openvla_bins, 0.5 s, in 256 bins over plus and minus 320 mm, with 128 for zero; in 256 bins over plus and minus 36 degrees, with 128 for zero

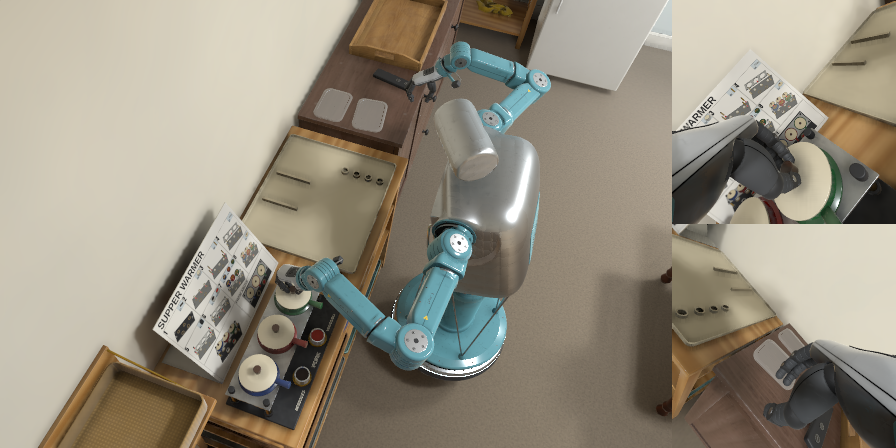R 301 -452 2019, -3 56 83, -98 -16 7, 37, tips 15 21 124, 24 73 125, 7 73 125. L -124 184 1606, -3 57 82, 87 42 -26, 12, tips 15 -30 124, 21 -58 125, 3 -56 125. Base. Camera 1579, 3 -56 -82

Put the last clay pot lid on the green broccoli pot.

128 128 128 128 128 128 99 128 128 128 128 128 128 128 128 128 128 129 130 128 128 128 1 127 128 128 128 128 128 128 128 128 128 128 128
